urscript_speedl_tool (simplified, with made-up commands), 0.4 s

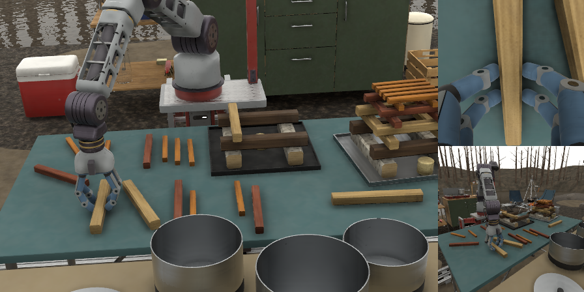R -330 797 1333, 0 100 0, 100 0 4, 23, tips 18 -19 147, 18 19 147, -18 20 146, -18 -19 147. Base. Camera 820, -2 44 90, 100 4 0

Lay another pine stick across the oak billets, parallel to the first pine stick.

speedl(in_tool([0.011, 0.019, -0.066, 0.00, 0.00, 0.00]), a=5)
rq_move(244)
set_thumb([0.000, 0.020, -0.008])
set_index([0.000, -0.023, -0.014])
set_middle([0.000, -0.024, -0.012])
set_ring([0.000, 0.025, -0.013])
set_base([0.000, 0.000, 0.000])
